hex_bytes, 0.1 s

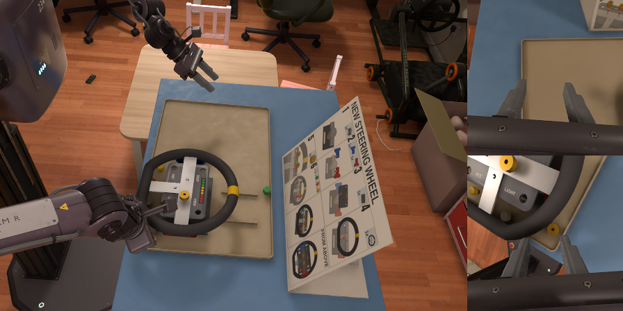R -136 808 474, 10 89 44, 46 35 -82, 39. L -4 787 976, 74 66 -14, -18 0 -98, 48. Base. Camera 919, 6 75 66, 100 -8 0

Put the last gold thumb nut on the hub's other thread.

7C681F84782D85B607A6180080080080080080090A800800800
